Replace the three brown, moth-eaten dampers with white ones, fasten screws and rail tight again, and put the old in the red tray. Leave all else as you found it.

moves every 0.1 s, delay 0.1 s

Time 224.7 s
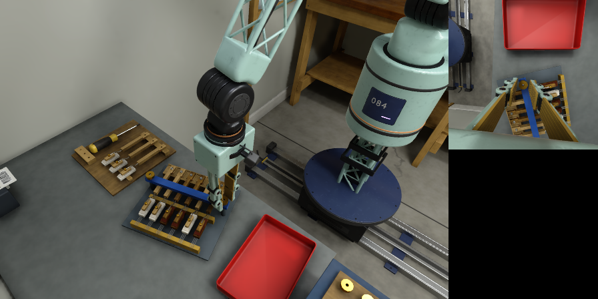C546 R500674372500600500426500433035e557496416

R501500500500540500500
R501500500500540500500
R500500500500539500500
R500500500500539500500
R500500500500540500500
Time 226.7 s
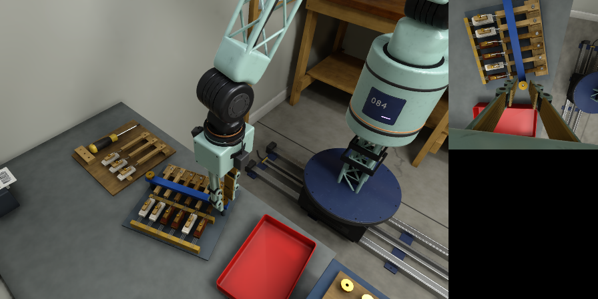C546 R500674372500600500571500571035e557496416

R500500501500539500500
R500500500500536500479
R500500500500521500500
R500500500500506500500
hold
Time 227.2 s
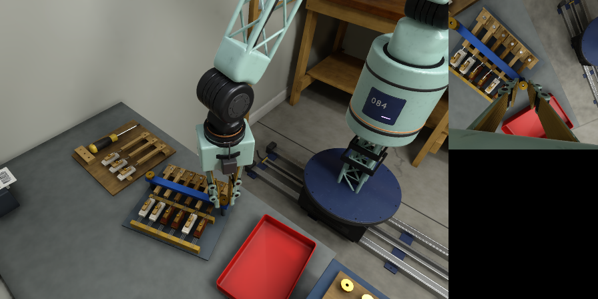C546 R500674373500600500598500521025e557496416

hold
hold
R500500500500496500500
R500500500500481500500
R500500500500466500500
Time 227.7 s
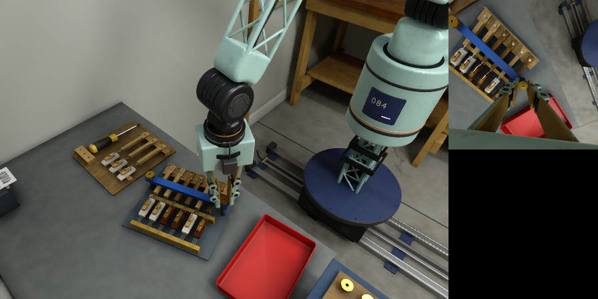C546 R500674373500600500596500527024e557496416

R500500500500461500500
R500500500500461500500
R500500500500460500500
R501500500500460500500
R501500500500460500500
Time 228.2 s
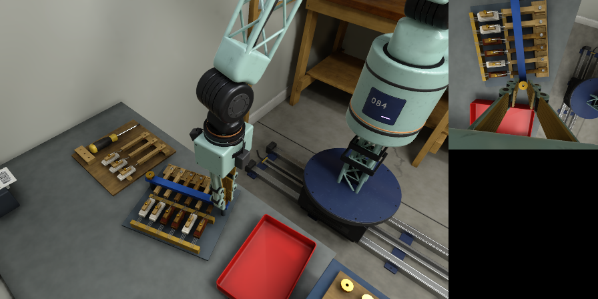C546 R500674373500600500551500586024e557496416

R501500500500460500500
R501500500500460500500
R501500500500460500500
R501500500500461500500
R501500500500461500500
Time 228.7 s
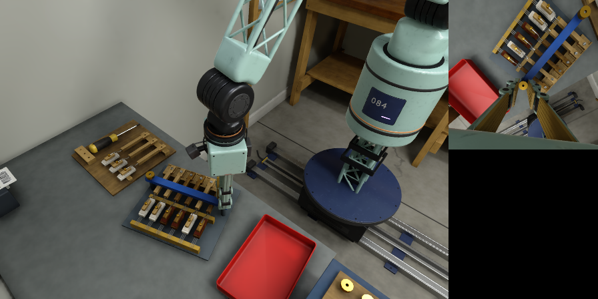C546 R500674372500600500484500599024e557496416

R501500500500460500500
R501500501500460500500
R500500501500460500500
R500500501500460500500
R501500500501460500500
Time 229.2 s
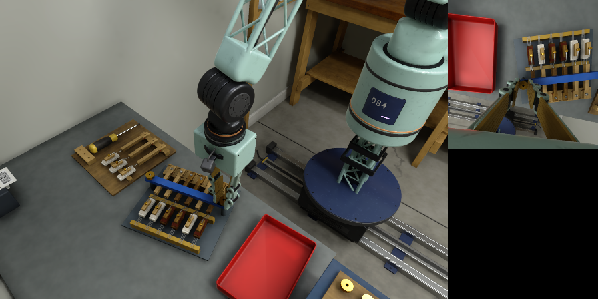C546 R500674372500600500415500553024e557495416

R501500500501460500500
R500500501500461500500
R500500501500461500500
R500500501500460500500
R500500500501460500500
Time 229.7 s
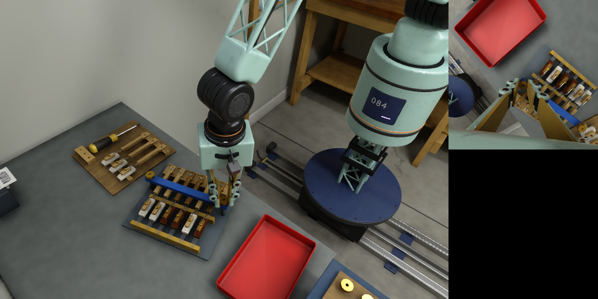C546 R500674372500600500402500479024e557495416

R500500501500460500500
R500500500500460500500
R500500501500460500500
R500500500501461501500
R500500501500461501500
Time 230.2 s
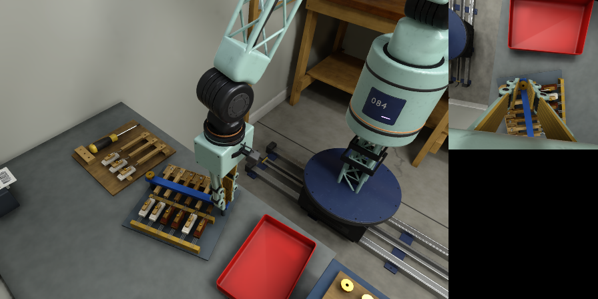C546 R500674372500600500445500417024e557496416

R500500500500460500500
R500500500500460499500
R500500500501460500500
R500500500500461501500
R500500500500465500500
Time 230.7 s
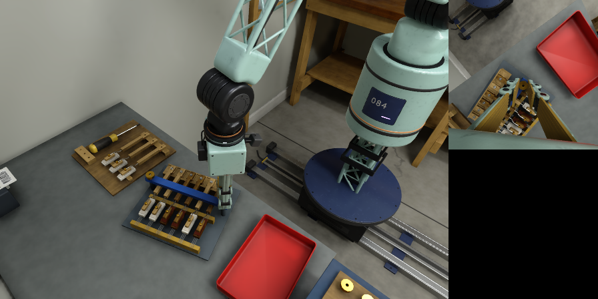C546 R500674372500600500519500402024e557496416

R500499500500481499500
R500499500500495500500
hold
hold
hold
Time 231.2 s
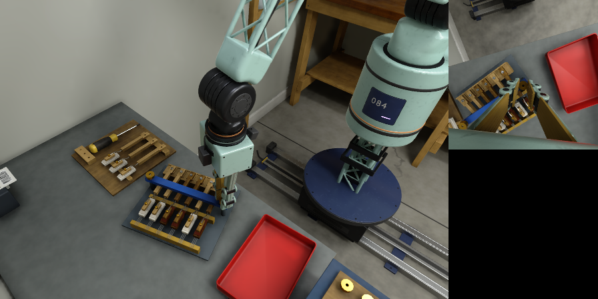C546 R500675372499600500542500409023e557495416

hold
hold
R500498500
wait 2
R500498500500500500511
hold
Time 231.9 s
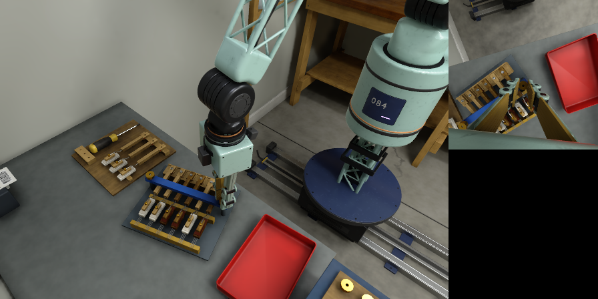C546 R500675372500600500542500409023e557495416

hold
hold
R500501500500505500500
R500501500500521500500
R500500500500534500500
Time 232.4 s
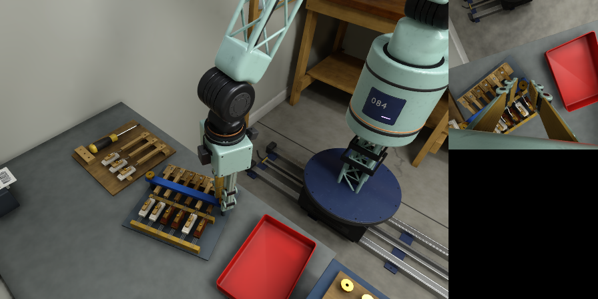C546 R500674372500600500539500408035e557495416

R500500500500539500500
R500500500500540500500
R500500500500540500500
R500500500500540500500
R500500500500540500500
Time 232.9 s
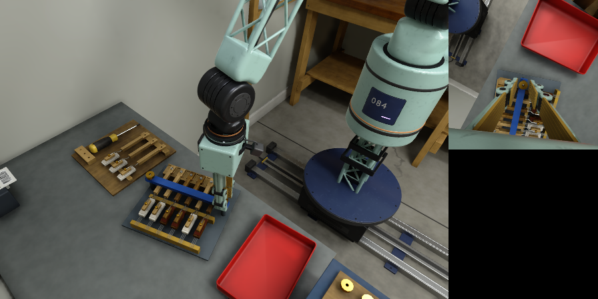C546 R500674372500600500461500408035e557495416

R500500500500540500500
R500500500500540500500
R500500500500540500500
R500500500500540500500
R500500500500539500500
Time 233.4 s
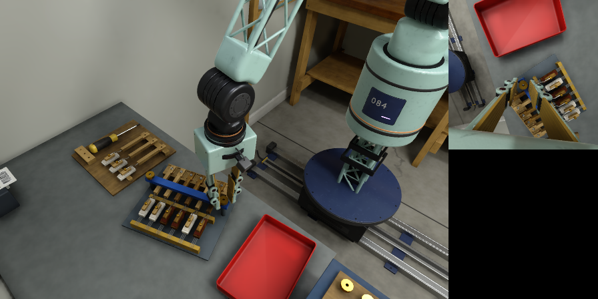C546 R500674372500600500408500462035e557495416

R500500500500539500500
R500500500500540500500
R500500500500540500500
R500500500500540500500
R500500500500540500500
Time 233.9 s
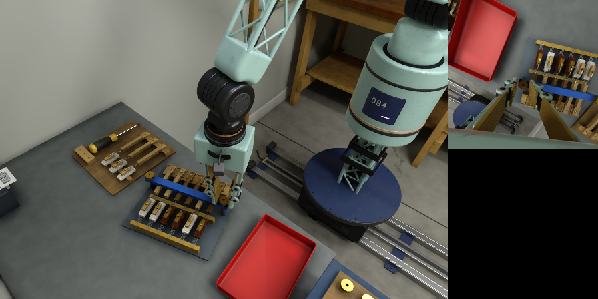C546 R500674372500600500407500537035e557495416

R500500500500540500500
R500500500500539500500
R500500500500540500500
R500500500500540500500
R500500500500539500500
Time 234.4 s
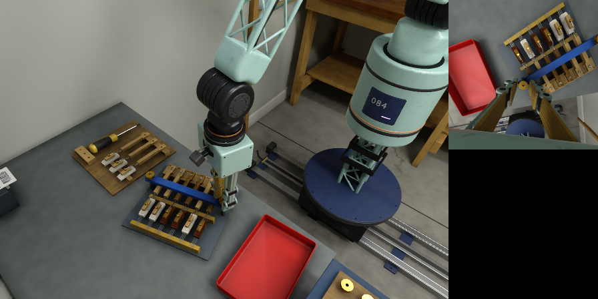C546 R500674372500600500453500588035e557495416

R500500500500540500500
R500500500499540500500
R500500500500540500500
R500500501500540500500
R500501500500539500500
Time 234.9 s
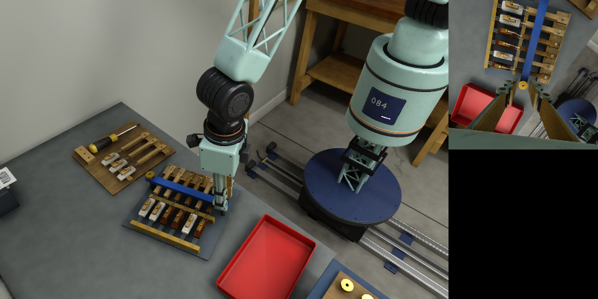C546 R500674372500600500535500594035e557495416

R500500500500540500500
R500500500500540500500
R500500500500540500500
R500500500500540500500
R500500500500533500480
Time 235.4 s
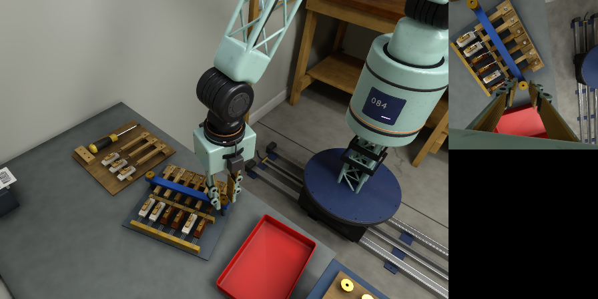C546 R500674372500600500591500542035e557496416

R500500500500517500500
R500500500500504500500
hold
hold
hold
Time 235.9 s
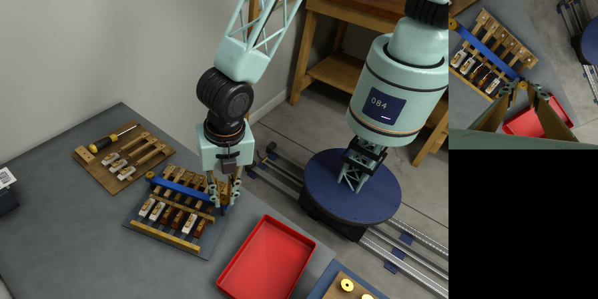C546 R500674373500600500598500520025e557496416

R500500500500493500500
R500500500500478500500
R500500500500465500500
R500500500500460500500
R500500500500460500500
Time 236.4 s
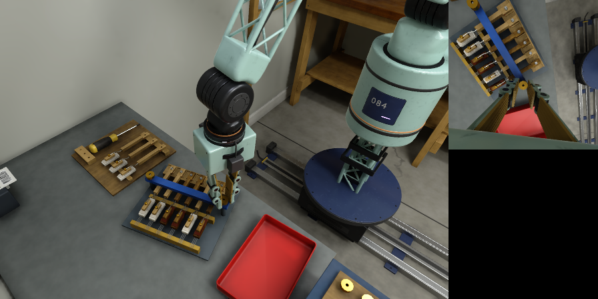C546 R500674372500600500583500556025e557495416

R500500500500460500500
R500500500500461500500
R500500500500460500500
R500500500500460500500
R500500500500460500500
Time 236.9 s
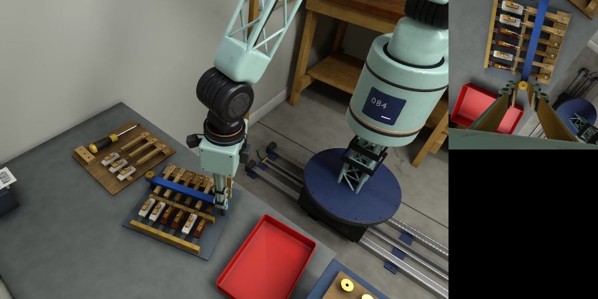C546 R500674372500600500520500598025e557496416

R500500500500460500500
R500500500500460500500
R500500500500460500500
R500500500500460500500
R500500500500461500500
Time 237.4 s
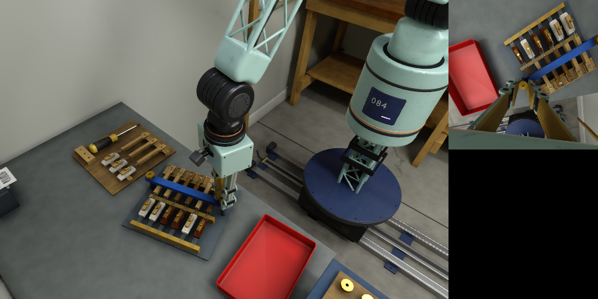C546 R500674372500600500452500588025e557495416

R500500500500461500500
R500500500500460500500
R500500500500460500500
R500500500500460500500
R500500500500460500500
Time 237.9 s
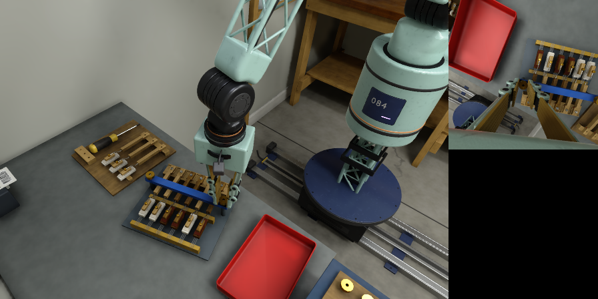C546 R500674372500600500405500530025e557495416

R500500501500460500500
R500500501500460500500
R500500500500460500500
R500500500500460500500
R500500500500461500500
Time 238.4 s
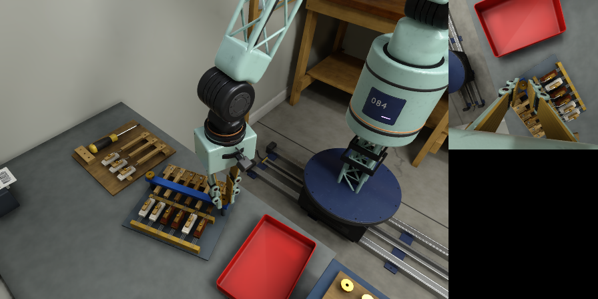C546 R500674372500600500415500448025e557495416

R500500500500460500500
R500500500501460500500
R500500500500461500500
R500500500500460500500
R500500500500460500500
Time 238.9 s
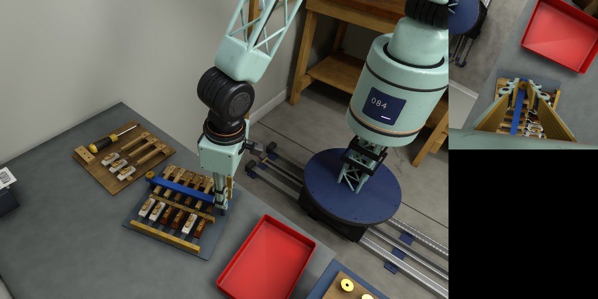C546 R500674372500600500475500403025e557495416

R500500500500461500500
R500500500500460500500
R500500500500468501500
R500500500500484501500
hold
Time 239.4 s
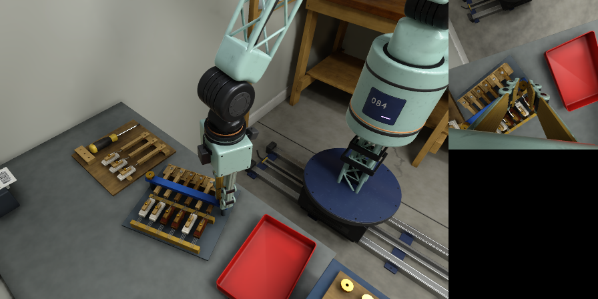C546 R500674372499600499541500409025e557495416

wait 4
R500501500
hold
hold
R500501500500500500510
hold
hold
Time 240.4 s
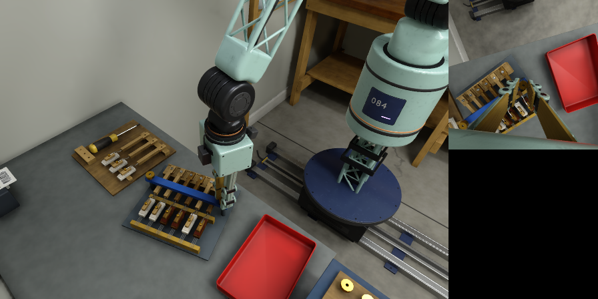C546 R500674372500600500542500409027e557495416

hold
R500500500500508500500
R500500500500524500500
R500500500500536500500
R500500500500539500500
